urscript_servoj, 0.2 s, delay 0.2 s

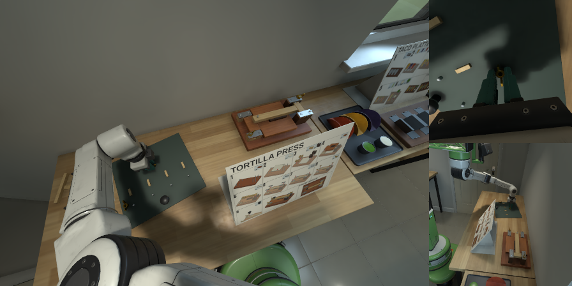R joints -73 69 100 52 -79 -69 108, 767 381 34, 0 0 -100, 100 -1 0, 16. Torso joints 580. Base. Head -17 63. Camera 503 177 621, 43 -13 -89, -29 -96 0
servoj([-1.2699, 1.2016, 1.7490, 0.9025, -1.3740, -1.2106, 1.8776])
rq_move(211)
set_torso([0.580])
set_base([0.000, 0.000, 0.0000])
set_head([-0.2994, 1.0996])

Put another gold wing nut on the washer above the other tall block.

servoj([-1.2713, 1.2023, 1.7490, 0.9072, -1.3730, -1.2122, 1.8655])
rq_move(255)
set_base([0.000, 0.000, 0.0001])
set_head([-0.2976, 1.0996])
